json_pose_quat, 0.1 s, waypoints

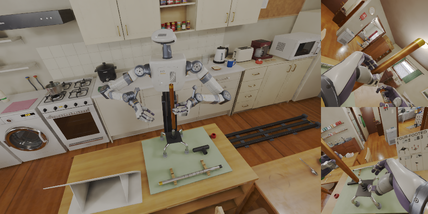R 460 -129 291, 5 82 -58, 100 -6 0, 40, tips 15 19 125, 24 74 125, 7 74 125, -10 41 66, -21 39 59. L 486 16 372, 19 -98 5, -98 -20 -8, 18, tips 17 -31 126, 21 -65 124, 3 -63 122, -10 -40 66, -22 -40 59. Base. Camera 1212 -19 927, -80 -5 -59, -1 100 -8
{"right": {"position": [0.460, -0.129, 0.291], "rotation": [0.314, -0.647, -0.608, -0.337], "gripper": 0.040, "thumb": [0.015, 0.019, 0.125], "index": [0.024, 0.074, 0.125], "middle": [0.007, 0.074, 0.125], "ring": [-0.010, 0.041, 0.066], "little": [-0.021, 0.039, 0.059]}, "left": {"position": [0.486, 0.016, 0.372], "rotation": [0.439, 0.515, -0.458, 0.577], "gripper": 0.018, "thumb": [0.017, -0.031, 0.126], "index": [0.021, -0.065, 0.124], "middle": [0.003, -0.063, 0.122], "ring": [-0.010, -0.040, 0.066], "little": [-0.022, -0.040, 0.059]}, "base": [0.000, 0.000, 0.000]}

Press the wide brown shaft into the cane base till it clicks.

{"right": {"position": [0.460, -0.128, 0.290], "gripper": 0.039, "thumb": [0.015, 0.021, 0.124], "middle": [0.007, 0.074, 0.126]}, "left": {"position": [0.486, 0.016, 0.366], "rotation": [0.439, 0.514, -0.459, 0.577], "gripper": 0.004, "thumb": [0.020, -0.066, 0.111], "index": [0.021, -0.049, 0.119], "middle": [0.005, -0.050, 0.115]}}
